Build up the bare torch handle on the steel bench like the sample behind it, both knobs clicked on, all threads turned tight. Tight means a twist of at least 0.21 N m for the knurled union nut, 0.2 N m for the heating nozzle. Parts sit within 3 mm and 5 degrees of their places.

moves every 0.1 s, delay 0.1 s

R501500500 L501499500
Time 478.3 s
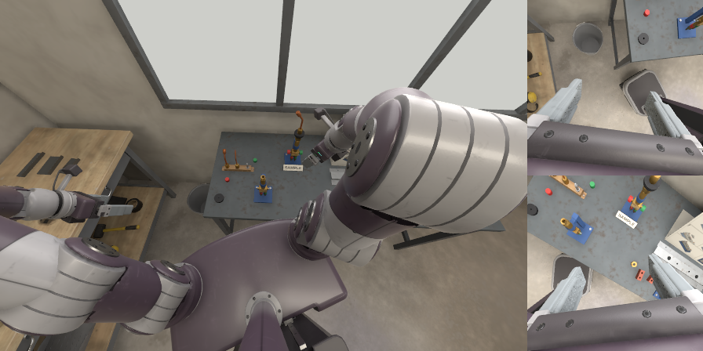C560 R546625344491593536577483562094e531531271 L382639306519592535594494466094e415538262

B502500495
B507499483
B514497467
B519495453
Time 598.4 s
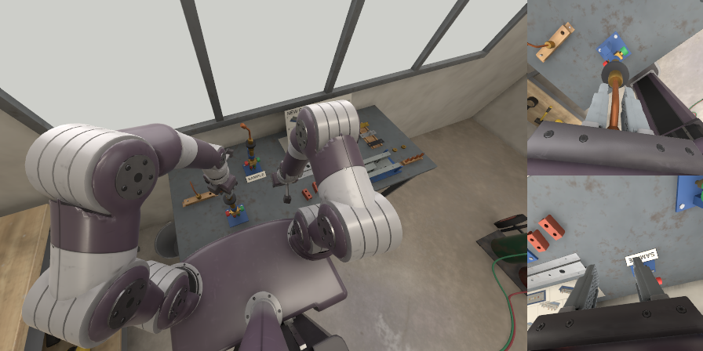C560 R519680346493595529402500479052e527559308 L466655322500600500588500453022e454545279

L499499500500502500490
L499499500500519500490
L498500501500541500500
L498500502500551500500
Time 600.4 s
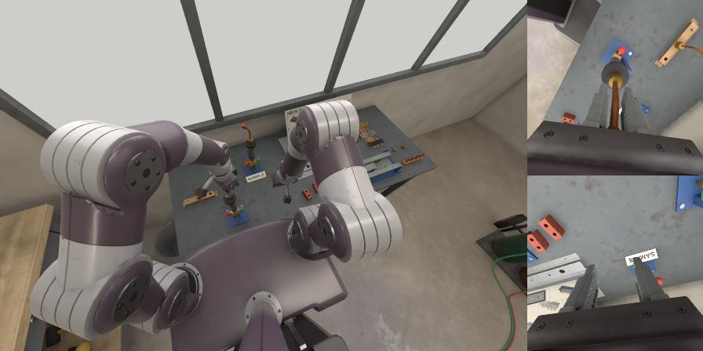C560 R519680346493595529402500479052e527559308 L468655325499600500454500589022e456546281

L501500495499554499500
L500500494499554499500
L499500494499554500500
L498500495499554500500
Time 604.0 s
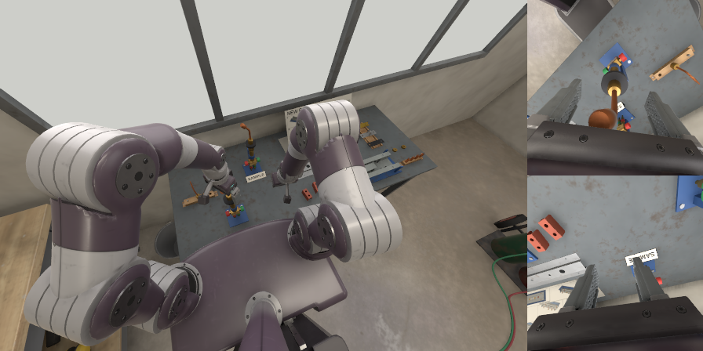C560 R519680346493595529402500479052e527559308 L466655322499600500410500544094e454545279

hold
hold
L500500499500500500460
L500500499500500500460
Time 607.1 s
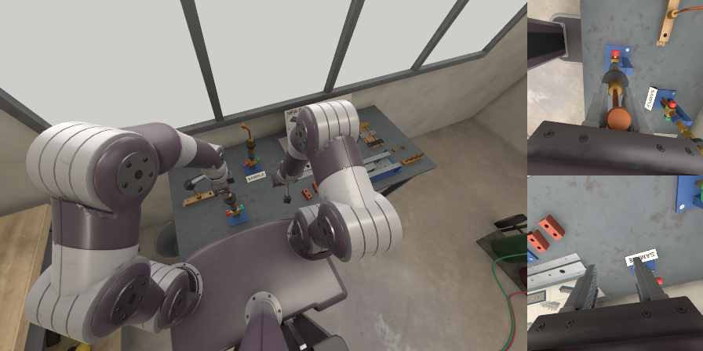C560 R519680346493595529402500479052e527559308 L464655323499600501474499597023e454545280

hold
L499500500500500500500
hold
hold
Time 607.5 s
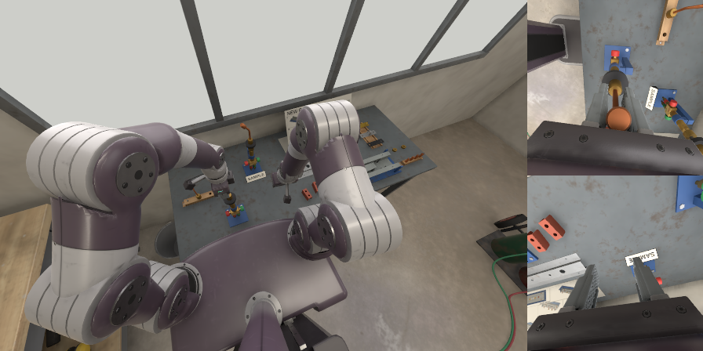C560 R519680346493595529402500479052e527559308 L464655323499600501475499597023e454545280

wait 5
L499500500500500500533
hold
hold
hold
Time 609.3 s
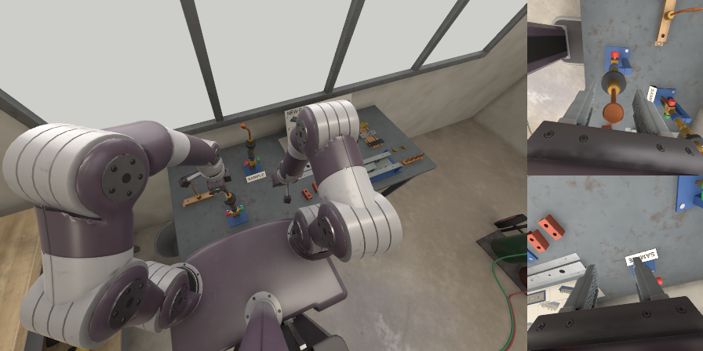C560 R519680346493595529402500479052e527559308 L460649322500600500476499597056e450541274

L446495485
L446496485
L456497487499499501500
L470498491
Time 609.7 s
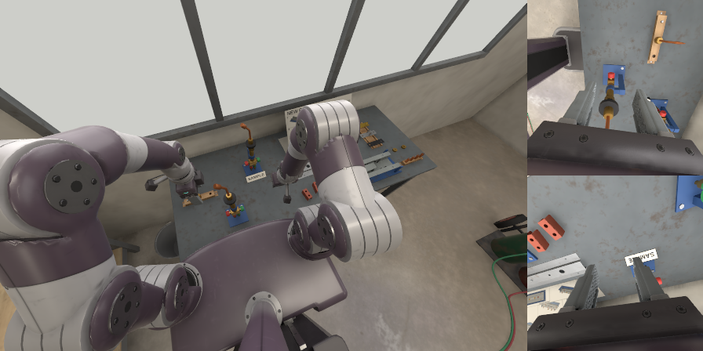C560 R519680346493595529402500479052e528559308 L438647317501600501476500597056e442539269

L485499495
L496499498
hold
hold
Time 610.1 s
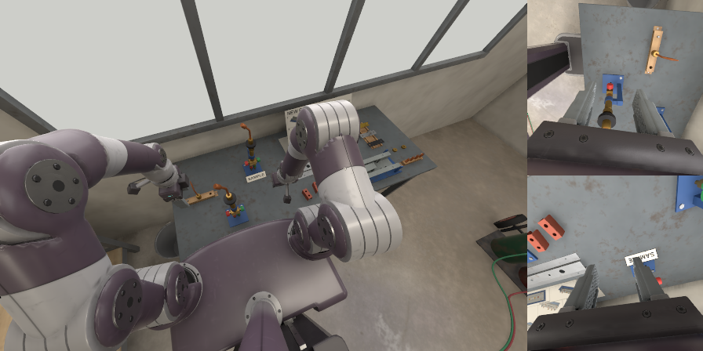C560 R519680346493595529402500479052e527559308 L432646315500600500476500597056e441539268

hold
hold
hold
hold
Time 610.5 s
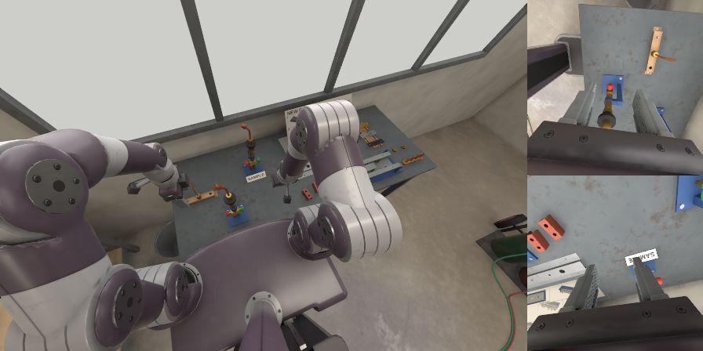C560 R519680346493595529402500479052e527559308 L432646315499600500476500597056e441539269

hold
hold
hold
hold
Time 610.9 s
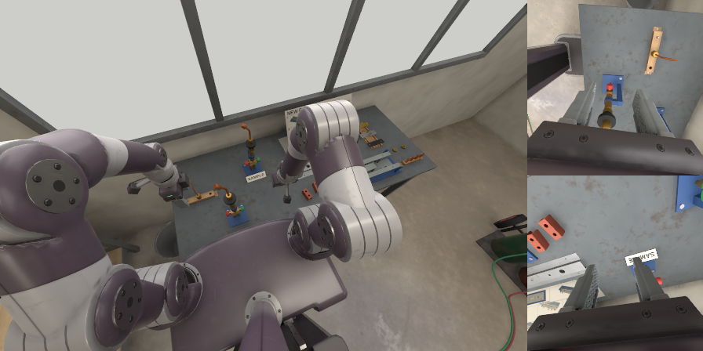C560 R519680346493595529402500479052e527559308 L432646315499600500476500597056e441539269

done
